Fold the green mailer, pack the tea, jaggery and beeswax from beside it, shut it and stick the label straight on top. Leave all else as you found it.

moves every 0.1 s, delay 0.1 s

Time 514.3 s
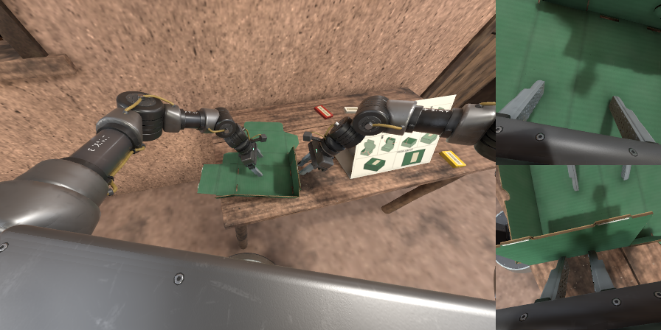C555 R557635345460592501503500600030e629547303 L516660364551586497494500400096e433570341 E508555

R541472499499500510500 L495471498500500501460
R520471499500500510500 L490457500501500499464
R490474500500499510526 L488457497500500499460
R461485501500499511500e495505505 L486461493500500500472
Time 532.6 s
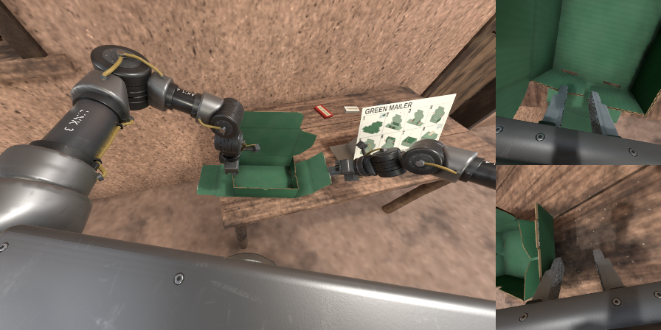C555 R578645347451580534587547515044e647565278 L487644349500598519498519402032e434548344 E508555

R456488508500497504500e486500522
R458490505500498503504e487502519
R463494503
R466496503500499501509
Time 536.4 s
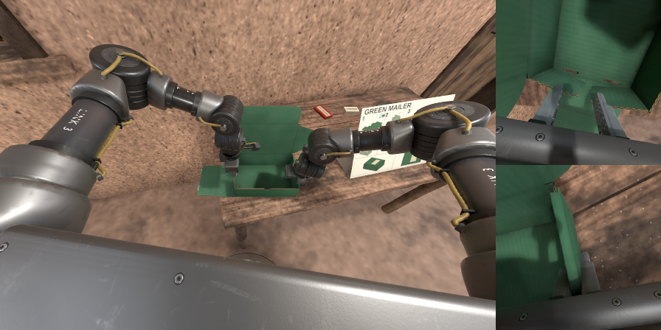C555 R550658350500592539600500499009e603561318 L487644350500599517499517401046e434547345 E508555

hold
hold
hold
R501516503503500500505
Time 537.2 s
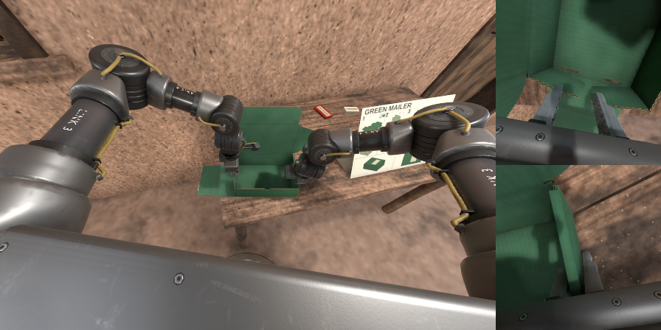C555 R550658350500592539600500500014e603562318 L487644350500599516499516401046e434547344 E508555

R502514504504500500497
hold
hold
R502514504505501499497
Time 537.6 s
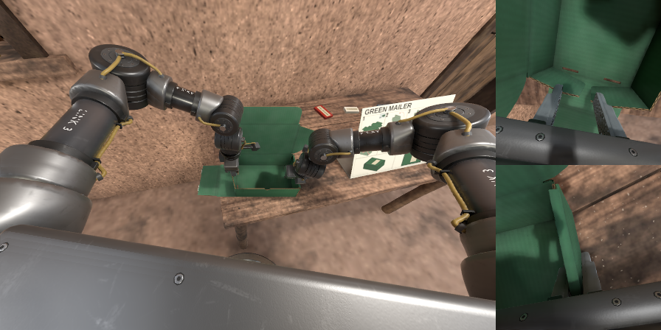C555 R550658350499592538600501500011e603562318 L487644350500599516499516401046e434547345 E508555

hold
L501507500
hold
R502514504505500500503
hold
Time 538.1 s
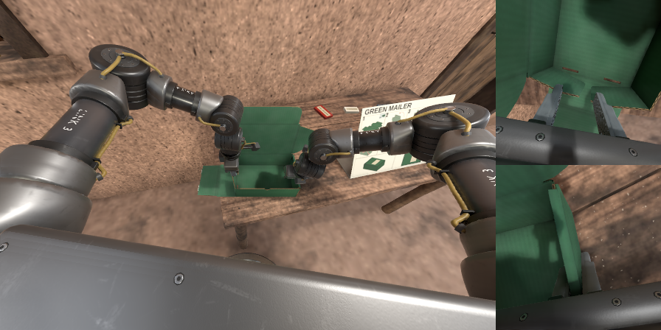C555 R550658350499592538600501499010e603562318 L487644350500599516499516401046e434547344 E508555

hold
R503513506505500498503
R505513507505500497508
R506512507505501495500
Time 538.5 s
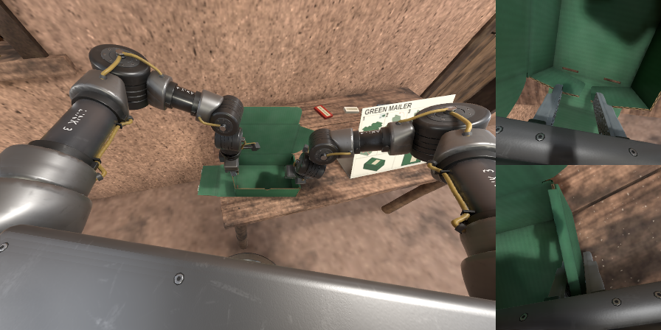C555 R550658350500593538600500500021e603562318 L487644350500599516499516401046e434547345 E508555

R507512506504503492503
R506512506504504490500
R504512506504504491500
R502513506505504494500
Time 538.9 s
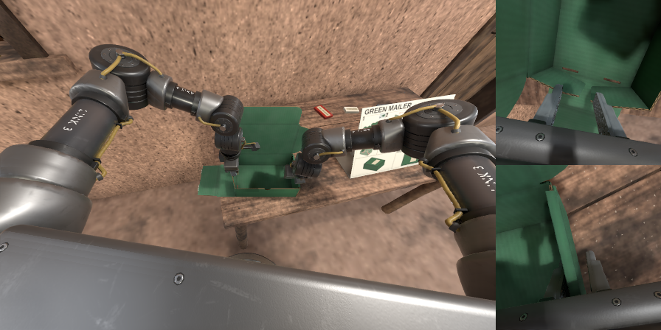C555 R551658350509592538600492497025e597561320 L487644350500599516499516401046e434547345 E508555

R502513506505503496511
R500506505505502500500
R498498505504500504518
R496495503501498508500
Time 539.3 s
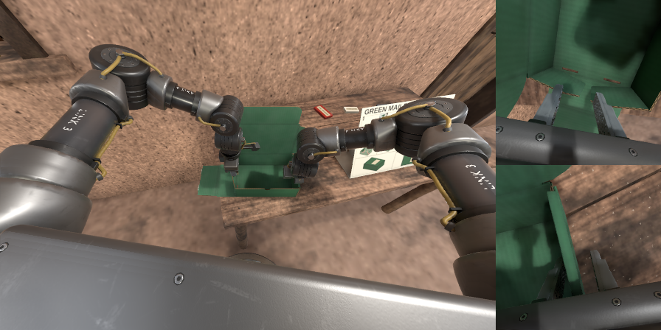C555 R551658350510592539599490497043e597561320 L487643350500599516499516401045e434547344 E508555

R495494499496497509500
R497496497496498506500e513493496
hold
L500508500
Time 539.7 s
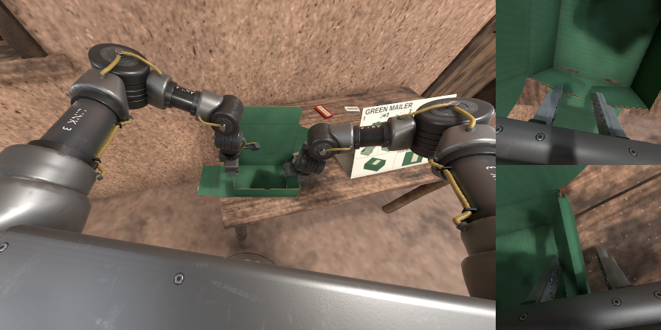C555 R549655349500594535600500500054e602558318 L486643349500599516499516401046e433547344 E508555

R500501501500500500500
hold
hold
R501506501497502495485
R502510501494503490472
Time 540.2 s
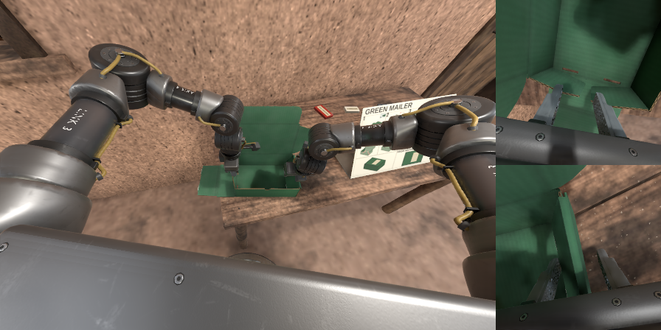C555 R549655349500594535600500500054e601558319 L487643349500599516499516401045e434547344 E508555

R502510500492503489500
R504508498493502493473
R504505498495500500500
R501503499499498506500
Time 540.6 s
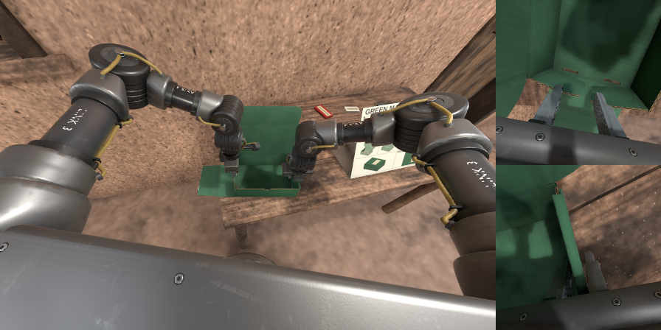C555 R550658349511596527599489497015e595559321 L487643349500599516499516401045e434547344 E508555

R501500502504498507494 L500508500
R502496505510498506494
R503495508513499503500
R500495508513499501500
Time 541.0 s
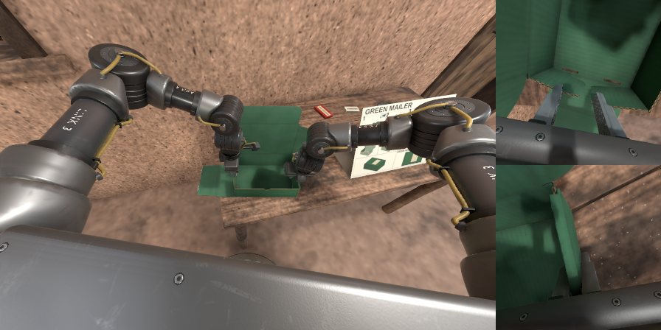C555 R550657349500595533600500500009e602560318 L487643349500599516499516401046e434547344 E508555

hold
hold
hold
hold
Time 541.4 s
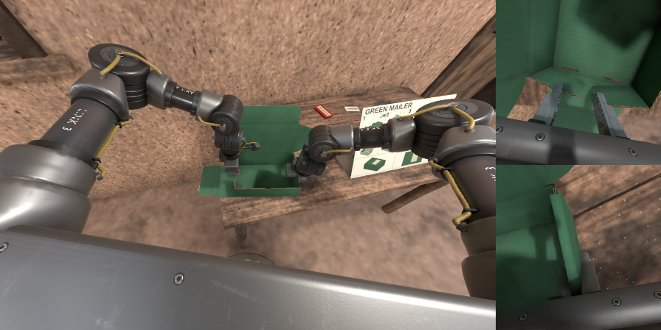C555 R550656350501593538600499500009e602560318 L487643349500599516499516401046e434547344 E508555

R500502503505500502497
R500506503505500502497
R500508503
R500509503505500501504
R500511502
